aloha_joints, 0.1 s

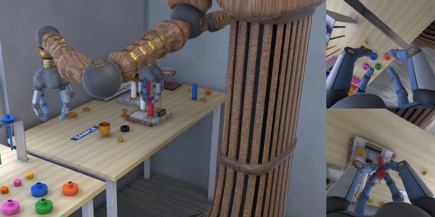R joints 39 73 -107 119 66 -84 8, 524 -77 122, 0 0 -100, 26 97 0, 23, tips 0 -21 178, 21 -1 178, 0 22 178, -22 0 177. L joints 100 78 -90 123 79 -96 112, 446 560 268, 0 0 -100, 0 -100 0, 69, tips 0 45 179, 44 0 179, 0 -44 179, -44 0 179. Torso joints 384. Base. Camera -778 1442 874, 58 -72 -37, -77 -63 2
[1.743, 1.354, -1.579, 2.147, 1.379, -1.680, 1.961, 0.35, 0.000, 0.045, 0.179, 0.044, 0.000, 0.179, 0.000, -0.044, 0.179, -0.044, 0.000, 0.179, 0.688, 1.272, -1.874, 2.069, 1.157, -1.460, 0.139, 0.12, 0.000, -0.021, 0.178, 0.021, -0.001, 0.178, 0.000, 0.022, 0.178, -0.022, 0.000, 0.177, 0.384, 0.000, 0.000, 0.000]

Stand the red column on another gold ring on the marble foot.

[1.742, 1.355, -1.580, 2.147, 1.379, -1.680, 1.962, 0.36, 0.000, 0.045, 0.179, 0.045, 0.000, 0.179, 0.000, -0.045, 0.179, -0.044, 0.000, 0.179, 0.689, 1.272, -1.875, 2.070, 1.156, -1.459, 0.139, 0.04, 0.000, -0.013, 0.174, 0.016, -0.001, 0.175, 0.000, 0.011, 0.172, -0.015, 0.000, 0.174, 0.384, 0.000, 0.000, 0.000]
